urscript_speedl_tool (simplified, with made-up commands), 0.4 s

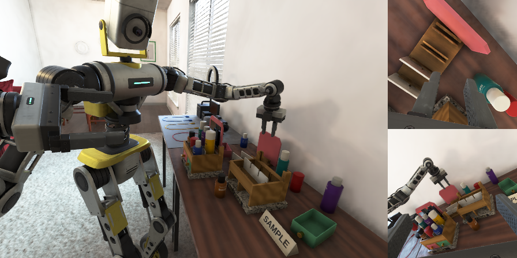R -146 94 326, 84 10 53, 45 39 -80, 110. L 359 281 808, 13 98 15, 74 0 -67, 32. Base. Camera 473, 2 33 94, 100 -5 0

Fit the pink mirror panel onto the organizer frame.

right: speedl(in_tool([0.000, 0.000, 0.000, 0.00, 0.00, 0.00]), a=5)
right: rq_move(0)
left: speedl(in_tool([0.062, -0.011, 0.004, 0.11, -0.14, -0.70]), a=5)
left: rq_move(180)
set_base([0.000, 0.000, 0.000])
